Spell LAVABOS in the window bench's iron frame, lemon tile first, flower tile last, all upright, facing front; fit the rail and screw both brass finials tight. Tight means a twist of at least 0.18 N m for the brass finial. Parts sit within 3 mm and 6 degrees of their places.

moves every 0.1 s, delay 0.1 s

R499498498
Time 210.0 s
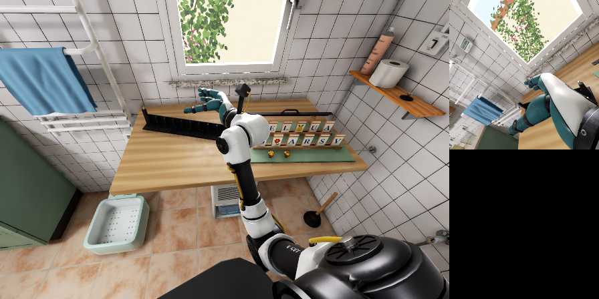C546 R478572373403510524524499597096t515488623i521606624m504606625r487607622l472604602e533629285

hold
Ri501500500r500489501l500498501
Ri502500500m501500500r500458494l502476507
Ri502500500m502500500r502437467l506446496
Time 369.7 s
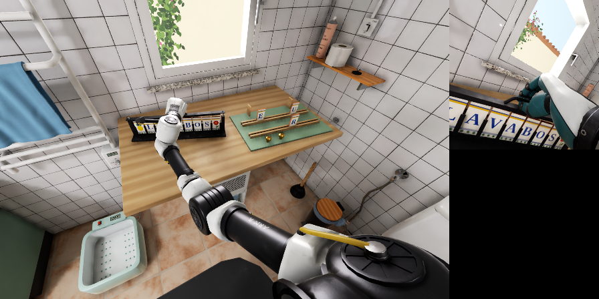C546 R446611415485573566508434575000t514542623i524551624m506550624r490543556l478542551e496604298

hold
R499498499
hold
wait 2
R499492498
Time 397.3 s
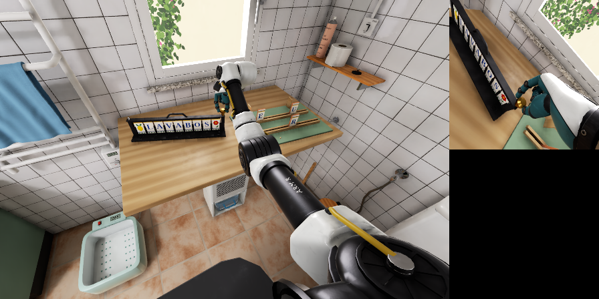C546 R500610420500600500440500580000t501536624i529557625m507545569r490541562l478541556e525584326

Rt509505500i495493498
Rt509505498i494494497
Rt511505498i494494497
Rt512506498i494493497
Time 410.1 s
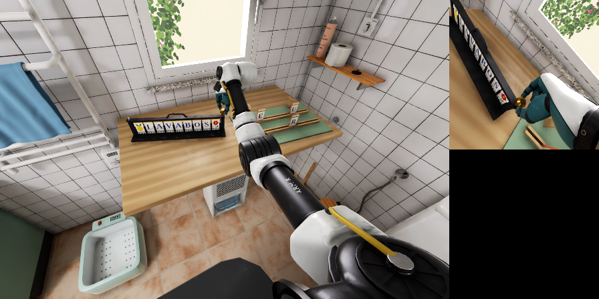C546 R500611420500600500440500580015t515526625i515566626m507545569r490541562l478541556e525584326

Rt488501500i511499500
Rt484506500i515494500
Rt487508500i512492500
Rt496509499i505491499
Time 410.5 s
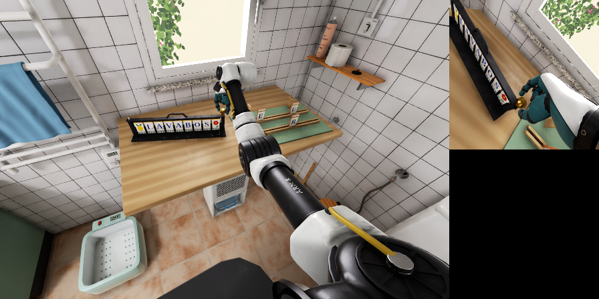C546 R500611420500600500440500580012t501527625i528564626m507545569r490541562l478541556e525584326

Rt505511499i497490498
Rt510512499i494489497
Rt510506500i494492498
hold
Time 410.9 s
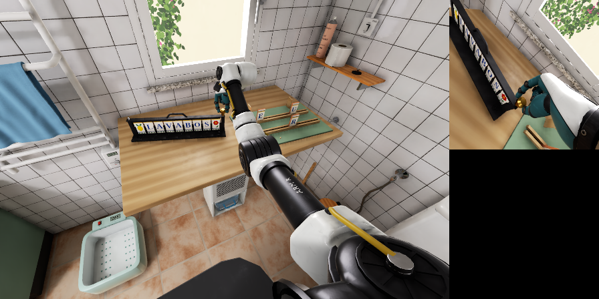C546 R500611420500600500440500580001t501535624i529557625m507545569r490541562l478541556e525584326

Rt510506499i494493497
Rt511506498i494493496
Rt512507498i494493496
Rt512508497i494492496
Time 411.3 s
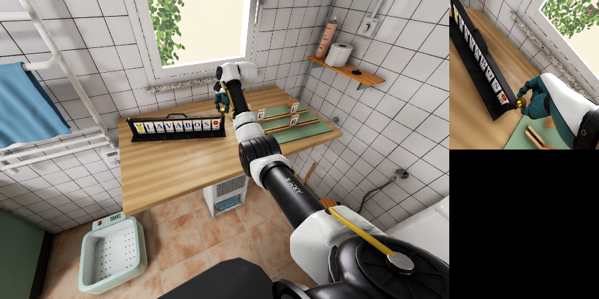C546 R500611420500600500440500580006t504531624i525560626m507545569r490541562l478541556e525584326

Rt512510497i494492497
Rt512511497i495491497
Ri497490497
Rt505500500i497501500
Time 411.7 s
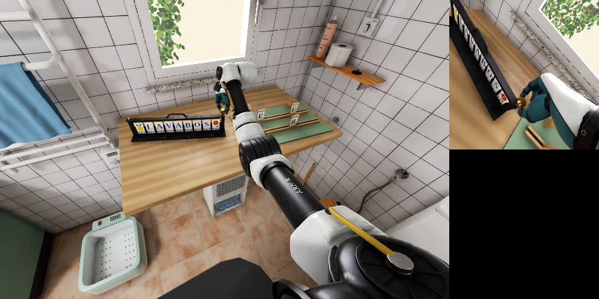C546 R500611420500600500440500580011t512528625i517563626m507545569r490541562l478541556e525584326

Rt503497500i498504500
Rt502496500i499505500
Rt498497500i502503500
Rt491500500i508500500
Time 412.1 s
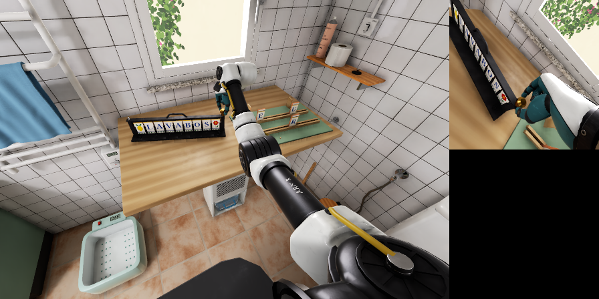C546 R500611420500600500440500580016t516525625i515567626m507545569r490541562l478541556e525584326

Rt486504500i514496500
Rt485508499i514493499
Rt492509499i508492499
Rt501510499i500491499
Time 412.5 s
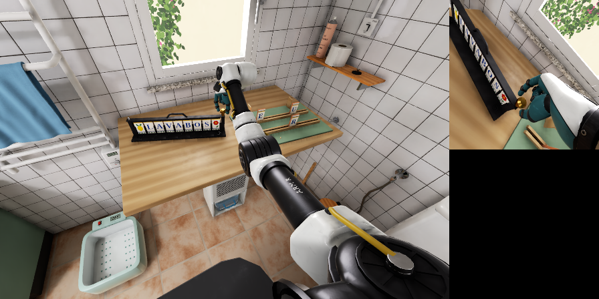C546 R500611420500600500440500580010t500529624i530563625m507545569r490541562l478541556e525584326

Rt507511499i494489498
Rt509511499i493489497
Rt510506500i495493498
Ri495493497
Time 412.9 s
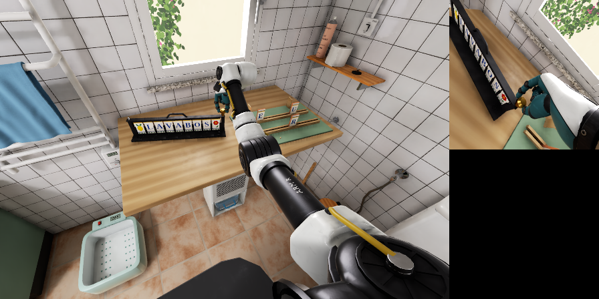C546 R500611420500600500440500580001t501535624i528557625m507545569r490541562l478541556e525584326

Rt511506499i495493497
Rt511507498i494493496
Rt512507497i493493496
Rt512509497i493492496
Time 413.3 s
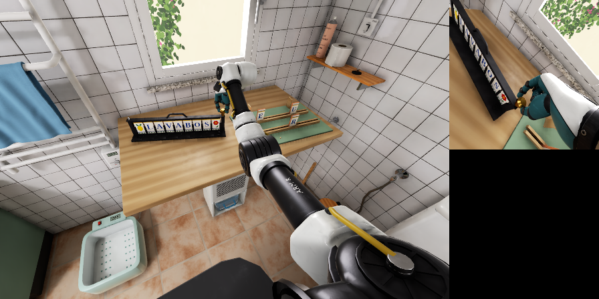C546 R500611420500600500440500580007t505531624i524561625m507545569r490541562l478541556e525584326

Rt512510497i494491497
Rt510511497
hold
Rt503499500i498502500
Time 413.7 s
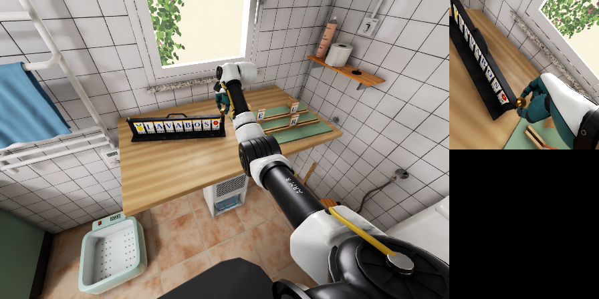C546 R500611420500600500440500580011t513528624i516563625m507545569r490541562l478541556e525584326

Rt503496500i499505500
Rt501496500
Rt494498500i505502500
Rt487502500i512498500
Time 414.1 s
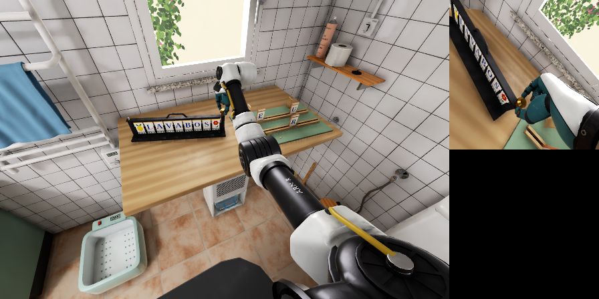C546 R500611420500600500440500580017t516524625i515568625m507545569r490541562l478541556e525584326

Rt484507500i515494500
Rt489509500i511492500
Rt497509499i503491499
Rt505511499i496490498
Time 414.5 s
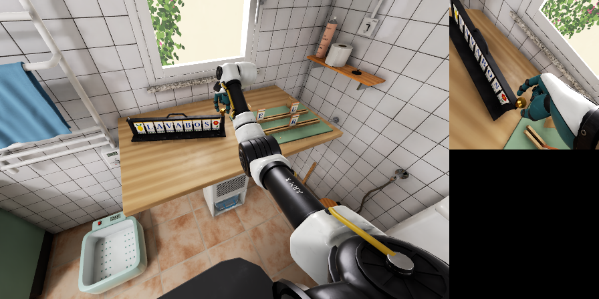C546 R500611420500600500440500580007t499531625i531561626m507545569r490541562l478541556e525584326

Rt509511499i493489497
Rt510507500i495492498
Ri495493497
Rt511506499i495493497
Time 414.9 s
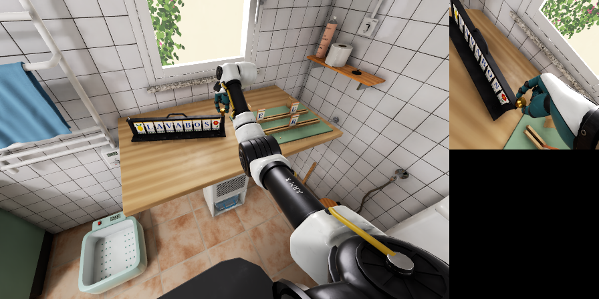C546 R500611420500600500440500580002t501534625i528558625m507545569r490541562l478541556e525584326

Rt511506498i494493497
Rt512507498i493493497
Rt512507497i493492496
Rt512509497i494492496
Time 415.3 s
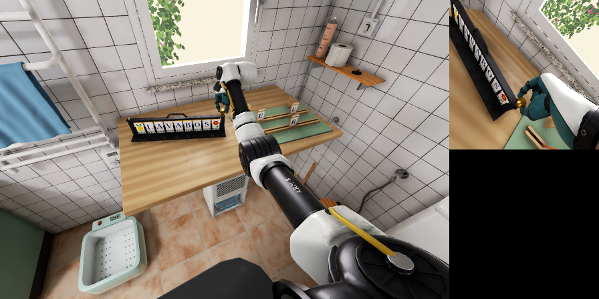C546 R500611420500600500440500580007t506530625i523561626m507545569r490541562l478541556e525584326

Rt511511497i496491497
Rt509512497i498490497
R499498498t504500499i498501500
Rt502497499i498504500
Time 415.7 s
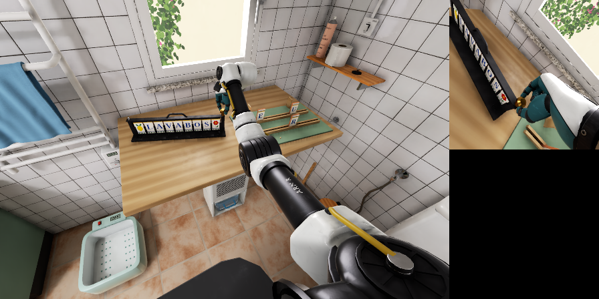C546 R500611420500600500440500580011t514528625i516564625m507545569r490541562l478541556e525584326

Rt502496500i499505500
Rt497497500i503503500
Rt490501500i510500500
Rt484505500i514495500
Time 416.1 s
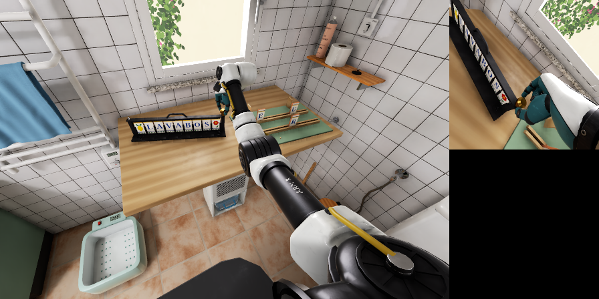C546 R500611420500600500440500580017t514524624i517568625m507545569r490541562l478541556e525584326

Rt485508500i513492500
Rt493509500i506492500
Rt503510499i499490498
Rt509511499i494489497
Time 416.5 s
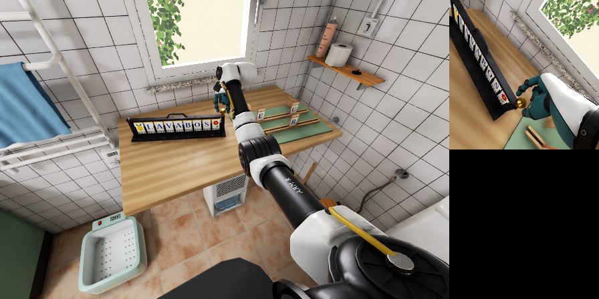C546 R500611420500600500440500580005t498532624i531560626m507545569r490541562l478541556e525584326

Rt511507500i494491498
hold
Rt510506499i495493497
Rt510506498i494493496
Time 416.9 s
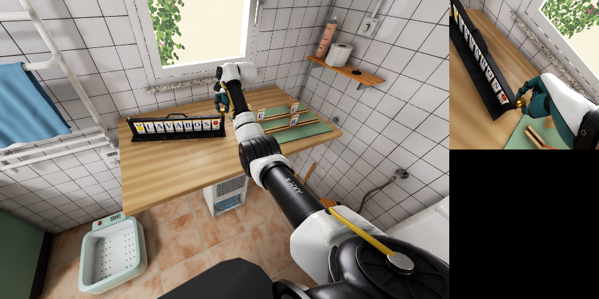C546 R500611420500600500440500580003t502534625i528558626m507545569r490541562l478541556e525584326

Rt511507498i493493496
Rt512508498i493493497
Rt513509498i494492497
Rt512511497i494491497
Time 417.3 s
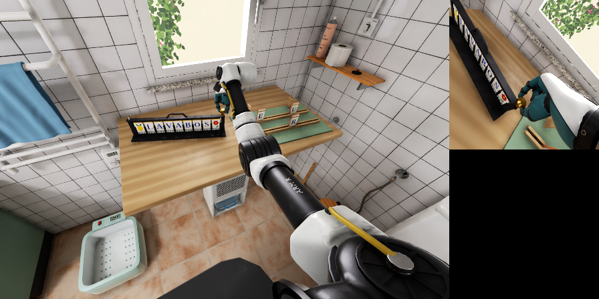C546 R500611420500600500440500580009t506529625i522561626m507545569r490541562l478541556e525584326

Rt511512497
Rt506500499i497501500
Rt504498499i499503500
Rt503496500i500505500
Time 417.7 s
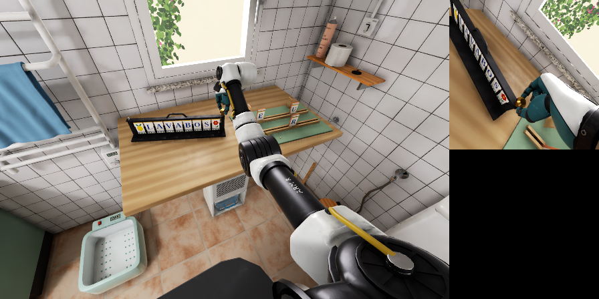C546 R500611420500600500440500580013t514527625i515564626m507545569r490541562l478541556e525584326

Rt499497500i501504500
Rt492499500i507502500
Rt486504500i513497500
Rt485508500i515493500
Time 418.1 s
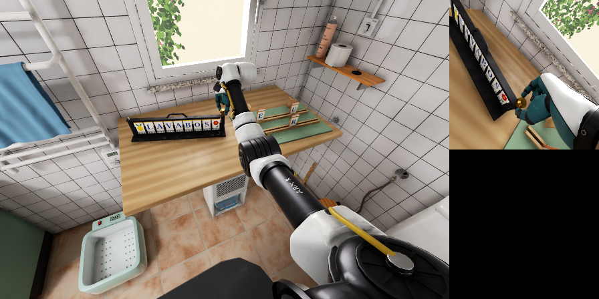C546 R500611420500600500440500580018t511524624i520568626m507545569r490541562l478541556e525584326

Rt490509499i509492499
Rt499509499i501491498
Rt507511499i495489497
Rt509511499i493489497
